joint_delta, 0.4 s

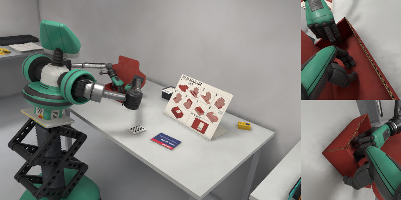R joints 81 48 -73 91 97 -52 -70, 599 -117 38, 43 4 -90, -8 100 0, 34, tips 15 23 124, 24 72 126, 6 71 125, -9 39 65, -21 39 60. L joints 88 25 -81 67 108 -66 -56, 586 22 16, -1 0 -100, 0 100 0, 15, tips 16 -33 123, 23 -63 124, 6 -64 124, -10 -40 65, -22 -39 59. Torso joints 176. Base. Camera -775 -1328 858, 73 55 -42, 62 -78 6

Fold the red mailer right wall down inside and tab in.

R504490495487499483500501t500500500i500500500m500500500r500502510l500500500 L488491497481501501484510t499505501i501496501m500497501r500500500l500500500 T498 B500500500
